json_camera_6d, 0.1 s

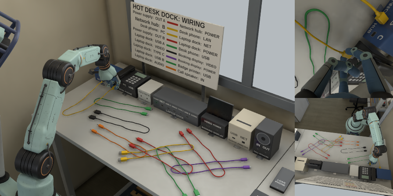R -184 -57 2033, 21 68 71, 62 -65 44, 21, tips 0 29 102, 14 5 147, -11 5 147. Base. Camera 1179, -7 -81 -58
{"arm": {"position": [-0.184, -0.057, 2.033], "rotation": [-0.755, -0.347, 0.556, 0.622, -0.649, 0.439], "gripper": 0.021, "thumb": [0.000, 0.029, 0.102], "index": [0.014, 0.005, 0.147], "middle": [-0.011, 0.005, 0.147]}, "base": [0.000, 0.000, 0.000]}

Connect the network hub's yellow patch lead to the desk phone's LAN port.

{"arm": {"position": [-0.187, -0.055, 2.050], "rotation": [-0.764, -0.348, 0.544, 0.613, -0.655, 0.442], "gripper": 0.006, "thumb": [0.000, 0.028, 0.102], "index": [-0.005, 0.003, 0.138], "middle": [0.010, 0.002, 0.136]}, "base": [0.000, 0.000, 0.000]}
